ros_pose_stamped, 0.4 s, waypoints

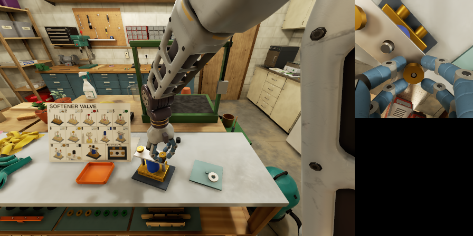R 644 249 153, 0 0 -100, 47 -88 0, 19, tips 19 -17 147, 18 18 147, -18 17 147, -18 -17 147. Camera 288 190 551, 84 0 -54, 0 -100 0
pose: {position: {x: 0.6440, y: 0.2492, z: 0.1526}, orientation: {x: -0.970, y: -0.244, z: -0.002, w: 0.001}}
gripper: {position: 0.0191}
thumb: {thumb_x: 0.0185, thumb_y: -0.0175, thumb_z: 0.1466}
index: {index_x: 0.0184, index_y: 0.0176, index_z: 0.1467}
middle: {middle_x: -0.0184, middle_y: 0.0175, middle_z: 0.1466}
ring: {ring_x: -0.0184, ring_y: -0.0172, ring_z: 0.1469}

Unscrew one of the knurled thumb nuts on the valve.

pose: {position: {x: 0.6437, y: 0.2487, z: 0.1525}, orientation: {x: -0.976, y: 0.216, z: -0.002, w: 0.005}}
gripper: {position: 0.0200}
thumb: {thumb_x: 0.0183, thumb_y: -0.0183, thumb_z: 0.1467}
index: {index_x: 0.0184, index_y: 0.0182, index_z: 0.1472}
middle: {middle_x: -0.0184, middle_y: 0.0181, middle_z: 0.1469}
ring: {ring_x: -0.0184, ring_y: -0.0171, ring_z: 0.1469}
